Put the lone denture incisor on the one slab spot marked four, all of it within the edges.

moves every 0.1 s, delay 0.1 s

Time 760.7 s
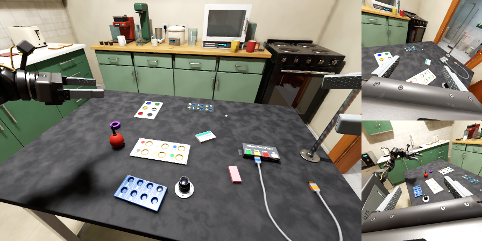C536 R551524297415523547548497588110e653553255 L441547355580527554558491419110e352567282

hold
B500500504
B499500516
B497500532
L498500499 B496500547
R497499500 B496500557
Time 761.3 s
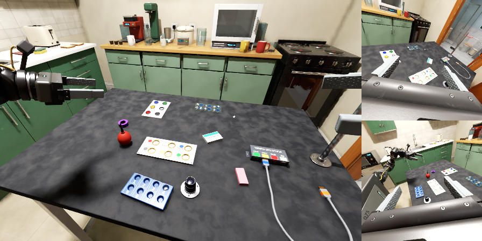C536 R551524297415523547548497588110e653553255 L441547355580527554558491419110e351567282

L498500499 B495500566
B494500571
B495500571
B495500566
B495500559
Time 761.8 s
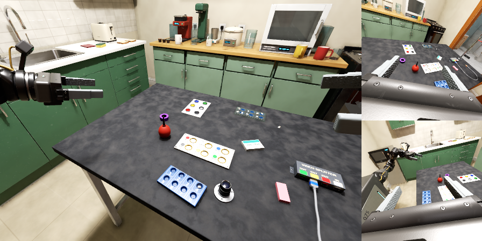C536 R550524298415523547548497588110e653553256 L440547355580527554558491419110e352568282

B496500549
R501500499 L501499500 B497500536
B498500520
L502500501
R502500499
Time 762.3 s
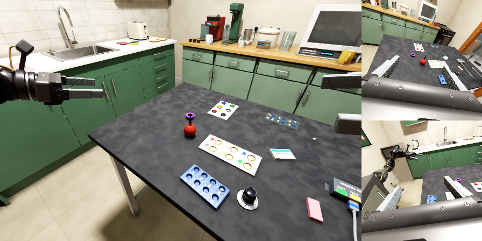C536 R550524298415523547548497588110e653553256 L441547355580527554558491419110e352567282

L502500500
hold
hold
hold
hold
R506504504500501500460
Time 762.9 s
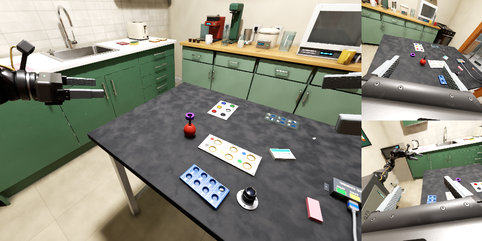C536 R550524297415523547548497588110e653553255 L441547355580527554558491419110e352567282

R512509509499502500460
R521515515498503499460
R528519520498504498460
R534524525497506498460
R537527527497508498460
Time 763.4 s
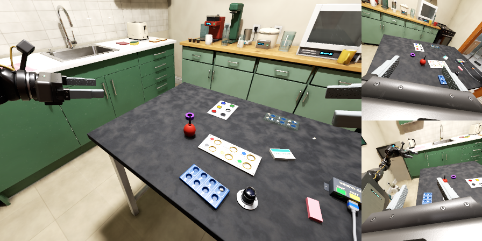C536 R560531305418526551552498586061e655560248 L441547355580527554558491419110e352567282

R540529529496510498500
R540530530495511497500
R540530530495511497500
R540530530495511496500
R540531530495512496500
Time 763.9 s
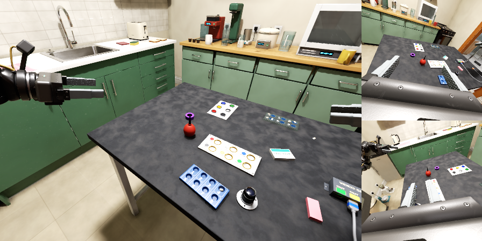C536 R580546320429534562566502575028e658565240 L441547355580527554558491419110e352567282

R540530531495513496500
R540531531494513497500
R539530530494513497500
R539531530494514496500
R539530531495514496500
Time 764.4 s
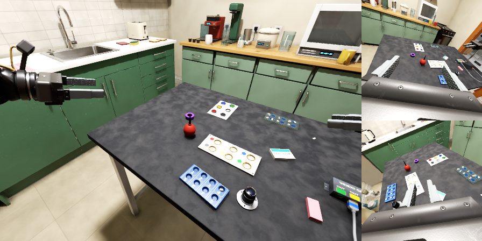C536 R601563336446544571581504559028e657567241 L441547355580527554558491419110e352567282

R539531531495513496500
R539532531494513496500
R538531530495512496500
R537531530495512497500
R536532530495511497500
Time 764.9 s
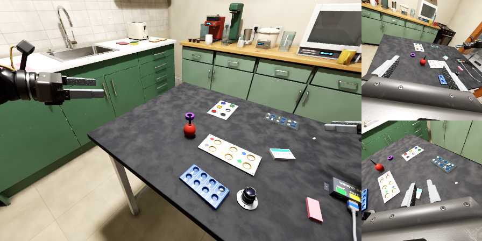C536 R623581354467556576593503538028e655570247 L441547355580527554558491419110e352567282

R535532531496511497500
R534533531497510497500
R533534530497509497500
R529532527497507498500
R522528523498506498500
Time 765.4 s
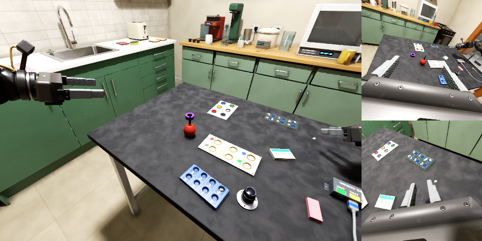C536 R640599369481562576597501523028e650573258 L441547355580527554558491419110e352567282

R515523518
R509518513500502499500
R504512509
R501507505
R499503502
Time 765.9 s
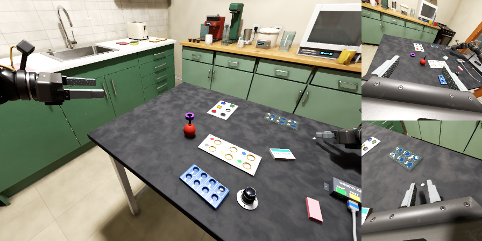C536 R645608375485563576598500520028e647576263 L441547355580527554558491419110e352567282

hold
hold
hold
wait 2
R500501502
R499502504
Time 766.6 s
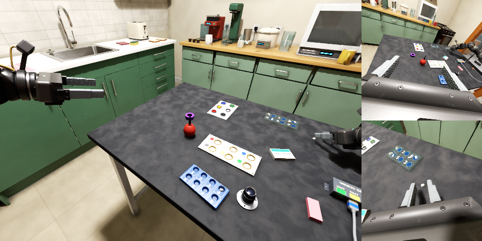C536 R645609376485563576598500519028e646576263 L441547355580527554558491419110e352567282

R499503505
R499503505
R499503504500499500500
R499504504
R499504504
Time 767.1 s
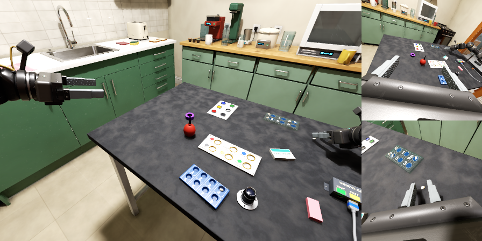C536 R644610378484563576598500520028e645576266 L441547355580527554558491419110e352567282

R499505503
R500505503
R500505502
R500504501
R500503500
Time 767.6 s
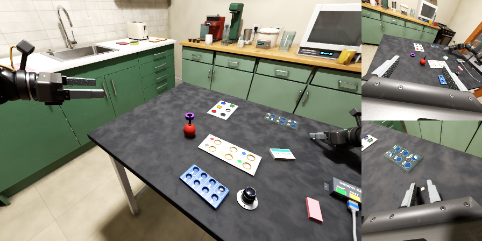C536 R644613379484563576598500520028e644577267 L441547355580527554558491419110e352567282

R500502500
R500502500
hold
R500501500
R500501500
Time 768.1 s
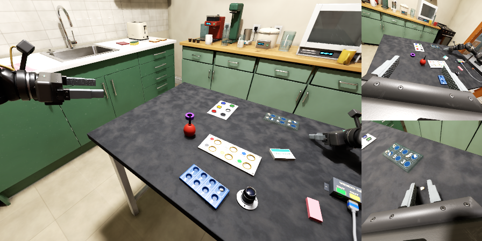C536 R644614380484563576598500520028e644577267 L441547355580527554558491419110e352567282

R500502500
R500503499
R500500500
hold
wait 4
R500500499
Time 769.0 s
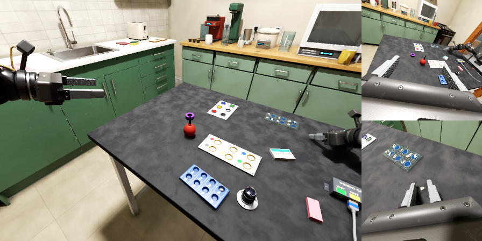C536 R644614379484563576598500520028e644577267 L441547355580527554558491419110e352567282

R500500499500499500500
hold
R500500499
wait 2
R500500500500500500481
hold
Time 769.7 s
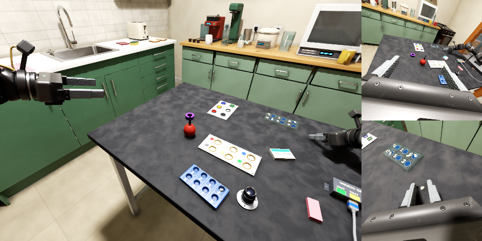C536 R644614379484563576598500521029e644577266 L441547355580527554558491419110e352567282

hold
hold
hold
hold
R499493501500501500500
R497484504501502500500
